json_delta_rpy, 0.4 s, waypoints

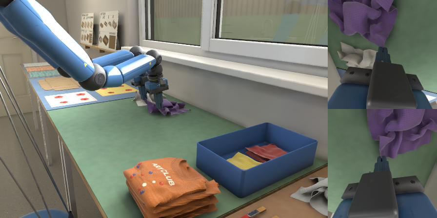R 646 -50 839, 14 1 -99, 99 -4 14, 2. L 649 104 843, 14 -2 -99, -99 1 -14, 2. Base. Camera 32 -1035 1209, 52 80 -32, 84 -54 0

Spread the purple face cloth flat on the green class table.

{"right": {"position": {"x": -5.4, "y": -9.4, "z": 37.2}, "rotation": {"roll": -0.7, "pitch": -5.4, "yaw": 0.9}, "grip": 0.00}, "left": {"position": {"x": -5.4, "y": 1.1, "z": 36.4}, "rotation": {"roll": 0.7, "pitch": -5.5, "yaw": 0.0}}, "base": {"forward": 0.0, "left": -0.1, "turn_left": 0.0}}
